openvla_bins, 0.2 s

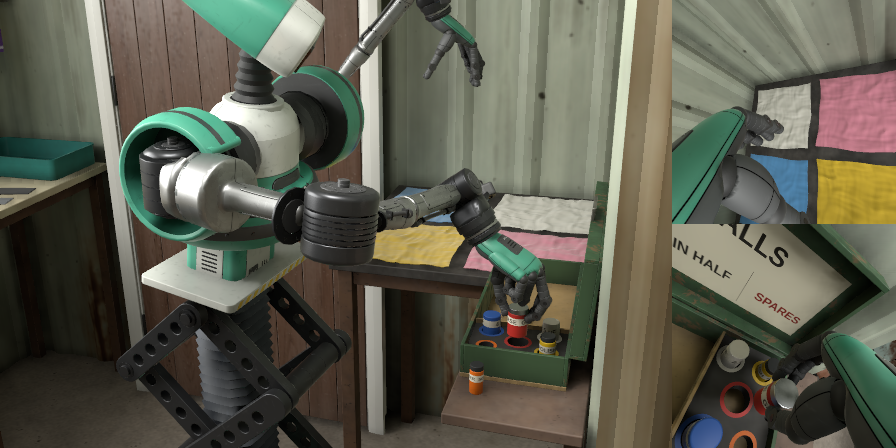R 296 141 1310, 3 94 34, 88 14 -46, 25, tips 15 28 124, 24 67 125, 6 68 125, -11 43 56, -22 42 51. L 257 -324 1781, -16 94 29, -96 -9 -26, 96, tips 15 12 123, 21 -106 124, 4 -106 125, -13 -107 122, -28 -104 102. Base. Camera 1487, -3 -94 -34

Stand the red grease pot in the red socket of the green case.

133 126 141 127 118 123 25 128 128 128 128 128 128 128 128 128 128 128 128 128 128 128 128 128 128 128 128 128 255 128 128 128 128 128 128 128 128 128 128 128 128 128 128 128 128 128 128
